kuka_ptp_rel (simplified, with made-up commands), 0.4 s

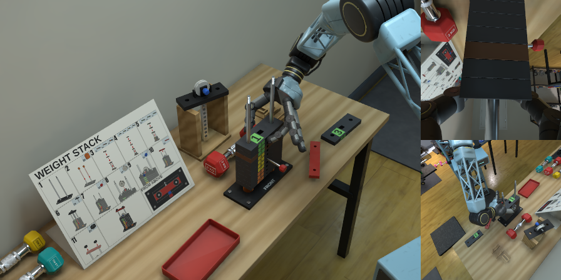R joints -9 50 -19 91 60 89 121, 708 160 199, -32 78 -54, -93 -37 1, 55, tips 0 -41 176, 30 123 159, 0 37 178, -30 121 160. Torso joints 530. Camera -248 825 1186, 67 -35 -66, -49 -87 -4

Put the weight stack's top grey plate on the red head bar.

GRIP(34.3)
SET_thumb({thumb_x 0.0, thumb_y 19.9, thumb_z -4.8})
SET_index({index_x 0.0, index_y -4.7, index_z 4.7})
SET_middle({middle_x 0.0, middle_y -31.7, middle_z -10.7})
SET_ring({ring_x 0.0, ring_y -5.2, ring_z 4.3})
